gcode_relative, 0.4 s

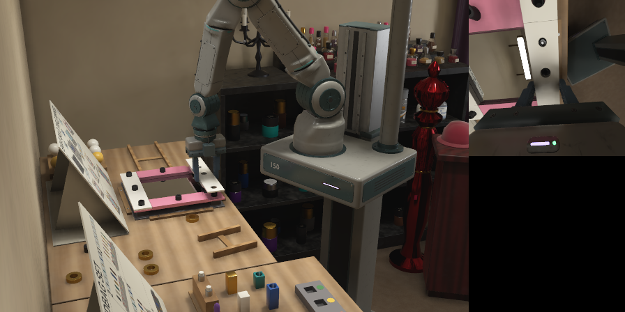R 294 -229 60, 0 0 -100, -89 45 1, 49. Base. Camera 1373 959 760, -66 -65 -37, -70 71 0

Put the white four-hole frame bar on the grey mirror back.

G91 G1 X0.7 Y-0.3 Z-15.2 A0.0 B0.0 C0.0 S38.9
